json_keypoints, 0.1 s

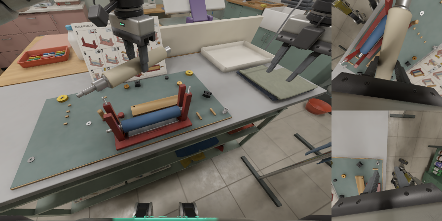R 419 -330 1119, 0 0 -100, -82 -57 0, 43. L 456 82 1122, 0 0 -100, 65 76 0, 43. Base. Head 0 50. Camera 117 0 1310, 64 0 -77, 0 -100 0
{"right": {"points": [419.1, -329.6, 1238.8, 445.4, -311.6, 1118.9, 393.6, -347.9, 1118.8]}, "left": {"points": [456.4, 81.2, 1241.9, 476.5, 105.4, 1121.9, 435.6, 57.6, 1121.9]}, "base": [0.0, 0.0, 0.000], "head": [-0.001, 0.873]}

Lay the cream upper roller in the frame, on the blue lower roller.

{"right": {"points": [418.7, -329.8, 1238.9, 445.0, -311.8, 1119.0, 393.2, -348.1, 1118.9]}, "left": {"points": [446.2, 50.2, 1236.9, 468.4, 64.5, 1116.9, 423.6, 36.6, 1116.9]}}
